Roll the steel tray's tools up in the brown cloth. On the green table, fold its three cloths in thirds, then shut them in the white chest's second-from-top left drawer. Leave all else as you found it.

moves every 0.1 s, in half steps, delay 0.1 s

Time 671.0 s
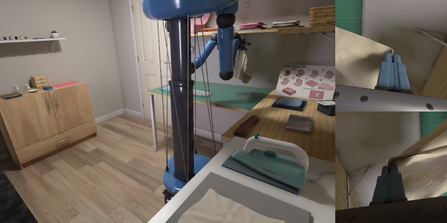C521 R664535695558544568472590467002e604570609 L634535721558544568529410533002e544566668

hold
hold
hold
hold
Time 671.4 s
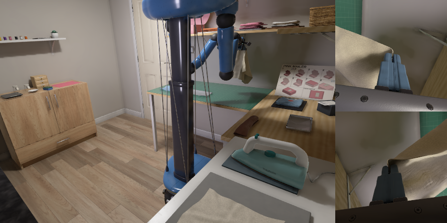C521 R664535694558544568472590467002e604570609 L634535721558544568528410533002e544566668

R500498500
hold
hold
hold
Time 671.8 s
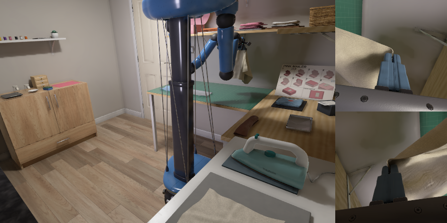C521 R664535694558544568472590467002e604570609 L634535721558544568528410533002e544566668

hold
hold
hold
hold
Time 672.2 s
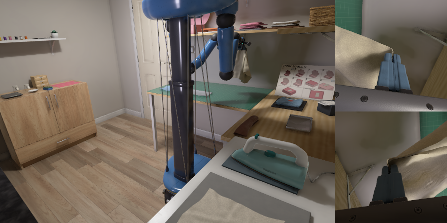C521 R664535694558544568472590467002e604570609 L634535721558544568528410533002e544566668

hold
hold
hold
hold
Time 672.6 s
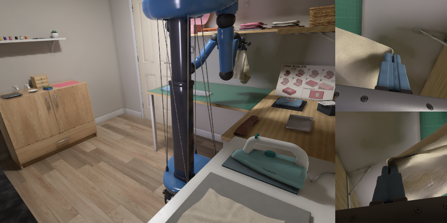C521 R664535694558544568472590467002e604570609 L634535721558544568528410533002e544566668

hold
hold
hold
hold
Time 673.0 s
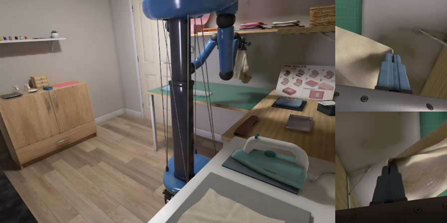C521 R664535694558544568472590467002e604570609 L634535721558544568528410533002e544566668

hold
hold
hold
hold
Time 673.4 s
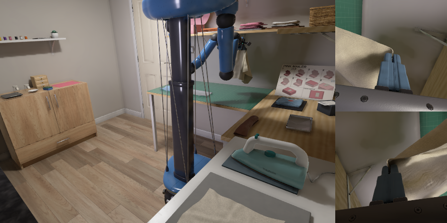C521 R664535694558544568472590467002e604570609 L634535721558544568528410533002e544566668

hold
hold
hold
hold
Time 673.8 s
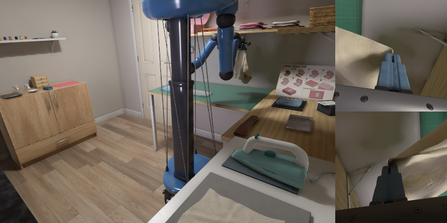C521 R664535694558544568472590467002e604570609 L634535721558544568528410533002e544566668

hold
hold
hold
hold
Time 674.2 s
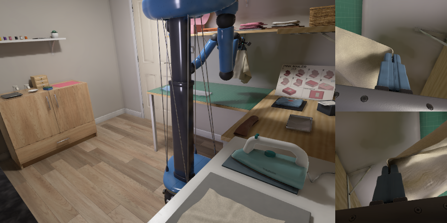C521 R664535694558544568472590467002e604570609 L634535721558544568528410533002e544566668

hold
hold
hold
hold
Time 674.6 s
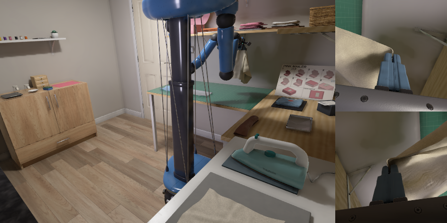C521 R664535694558544568472590467002e604570609 L634535721558544568528410533002e544566668

hold
hold
hold
hold
R508520519498500501500 L506520519498500501500
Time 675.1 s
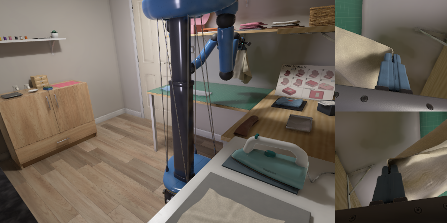C521 R664535694558544568472590467002e604570609 L634535721558544568528410533002e544566668

R514540538495500504500 L512540539495500504500
R516548547494500505500 L516550549494500505500
R517548548495500504500 L516550549494500505500
R518548545495500504500 L515548548495500504500
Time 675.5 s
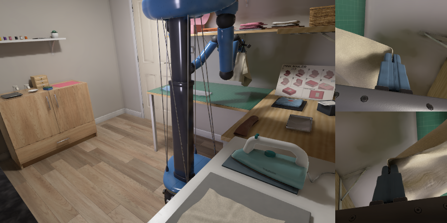C521 R668543702557548567469588464002e605569612 L637544729557548567531412536002e544566672

R517548541495500504500 L514546544495500504500
R515544540495500504500 L512544539495500504500
R512544539495500504500 L512544539495500504500
R509542535495500504500 L510544536495500504500
